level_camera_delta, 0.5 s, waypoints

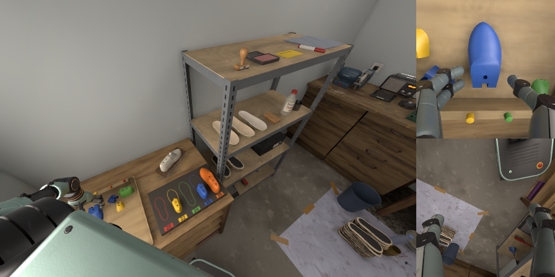R 309 743 -57, 10 99 -3, -87 10 48, 126, tips 0 -75 146, 12 74 147, -12 74 147. L -607 807 274, -7 100 -5, -83 -9 -55, 67, tips 0 43 145, 12 -41 146, -12 -41 147. Base. Camera 1680, 0 72 70, 100 0 0

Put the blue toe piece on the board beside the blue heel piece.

R500500500500500500500i500500500m500500500 L500525499500500500501t500500500i500500500m500500500 B500500500
